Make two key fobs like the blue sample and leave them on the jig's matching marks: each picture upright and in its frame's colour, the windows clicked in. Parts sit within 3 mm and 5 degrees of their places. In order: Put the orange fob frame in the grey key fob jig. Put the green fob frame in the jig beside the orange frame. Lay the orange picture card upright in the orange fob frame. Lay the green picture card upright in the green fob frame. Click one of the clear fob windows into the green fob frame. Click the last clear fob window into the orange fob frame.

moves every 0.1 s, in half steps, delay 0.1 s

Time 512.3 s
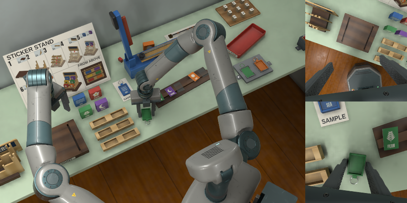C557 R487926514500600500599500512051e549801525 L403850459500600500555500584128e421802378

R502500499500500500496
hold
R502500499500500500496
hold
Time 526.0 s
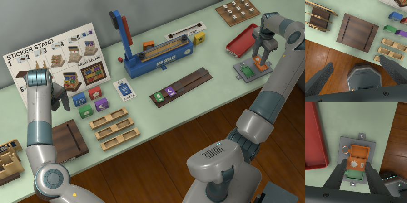C557 R624911582499600500548500413050e633800508 L404850459500600500555500583128e421803378

R512530500
R503516498
hold
hold
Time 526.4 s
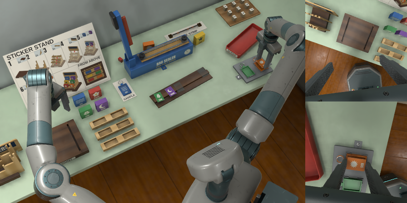C557 R629917583500600500547500412050e633805510 L403850459500600500555500584128e421803378

hold
hold
R499506498
R498514501
R498518501
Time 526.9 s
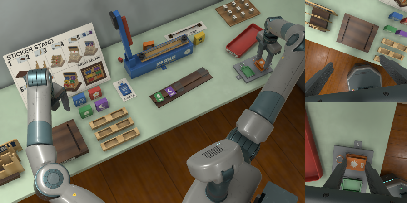C557 R629918583500600500547500412050e633805510 L403850459500600500555500583128e421803378

R500514500
hold
hold
hold
